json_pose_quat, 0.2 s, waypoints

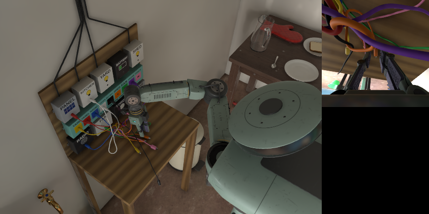R 665 -62 51, -15 -4 -99, 27 -96 0, 24. Base. Camera 81 568 1250, 39 -51 -77, -80 -60 0
{"arm": {"position": [0.665, -0.062, 0.051], "rotation": [0.010, 0.988, 0.134, -0.079], "gripper": 0.024}, "base": [0.000, 0.000, 0.000]}

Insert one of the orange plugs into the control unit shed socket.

{"arm": {"position": [0.674, -0.059, 0.050], "rotation": [0.010, 0.988, 0.133, -0.076]}}
